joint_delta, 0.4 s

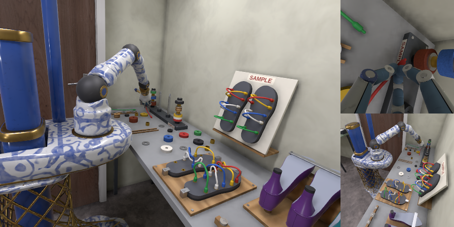R joints -44 59 6 73 25 9 23, 535 561 63, 35 56 -75, 93 -13 33, 0, tips 0 -6 148, 2 3 145, -7 6 148. Torso joints 536. Base. Camera -50 -770 451, 50 82 -29, 86 -50 9

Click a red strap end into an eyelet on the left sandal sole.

R499403475595507508521558t500537468i464477457m543473450 B500500500
